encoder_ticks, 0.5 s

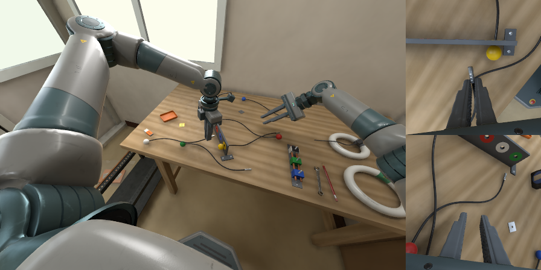R joints 79 21 -76 54 -68 73 -109, 780 -45 84, -2 65 -76, 70 55 45, 25. L joints 112 37 -119 116 -80 70 29, 537 185 87, -1 0 -100, -68 -73 1, 8. Torso joints 630. Camera 130 32 556, 63 28 -72, 40 -92 0
2951,2286,1187,2665,1271,2875,808,25,3318,2473,695,3365,1138,2839,2377,8,630

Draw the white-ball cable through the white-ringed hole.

2874,2190,1242,2659,1316,2795,747,25,3256,2458,696,3130,1158,2847,2170,0,631
